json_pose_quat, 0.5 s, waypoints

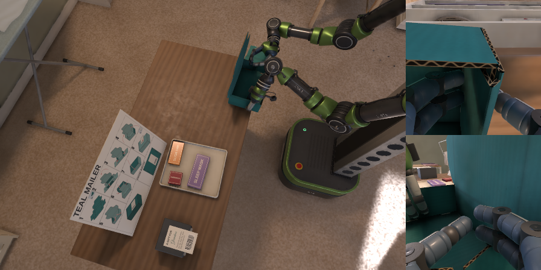R 604 -93 82, 52 85 -1, 85 -52 9, 1, tips 0 -10 145, 12 9 147, -12 8 147. L 578 114 34, 23 7 -97, 8 99 9, 12, tips 0 14 143, 12 -17 145, -12 -15 146. Base. Camera 602 766 1197, 11 -36 -93, -96 -27 -1
{"right": {"position": [0.604, -0.093, 0.082], "rotation": [0.316, -0.603, -0.376, -0.628], "gripper": 0.001, "thumb": [0.000, -0.010, 0.145], "index": [0.012, 0.009, 0.147], "middle": [-0.012, 0.008, 0.147]}, "left": {"position": [0.578, 0.114, 0.034], "rotation": [0.115, 0.044, 0.992, 0.039], "gripper": 0.012, "thumb": [0.000, 0.014, 0.143], "index": [0.012, -0.017, 0.145], "middle": [-0.012, -0.015, 0.146]}, "base": [0.000, 0.000, 0.000]}

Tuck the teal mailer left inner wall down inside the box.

{"right": {"position": [0.604, -0.093, 0.077], "rotation": [0.317, -0.605, -0.375, -0.627], "gripper": 0.002, "middle": [-0.012, 0.008, 0.146]}, "left": {"position": [0.578, 0.116, 0.036], "rotation": [0.115, 0.037, 0.992, -0.022], "gripper": 0.000, "thumb": [0.000, -0.001, 0.138], "index": [0.012, -0.006, 0.141], "middle": [-0.012, 0.002, 0.140]}}
